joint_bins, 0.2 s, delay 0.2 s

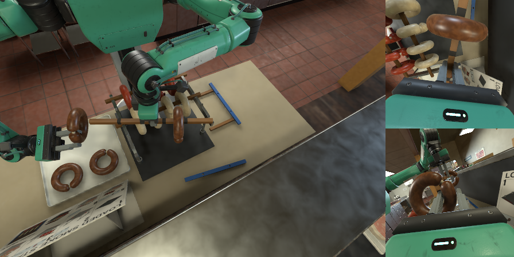R joints 77 81 -110 109 31 55 52, 506 -300 295, 35 91 23, 93 -31 -22, 32. L joints 98 10 -86 86 97 -95 143, 570 -59 342, 0 0 -100, 91 -40 0, 13. Torso joints 682. Base. Camera 885 -121 864, -39 27 -88, 45 89 7

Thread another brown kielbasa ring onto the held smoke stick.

127 127 129 128 133 129 126 53 128 128 128 128 128 128 128 0 128 128 128 128
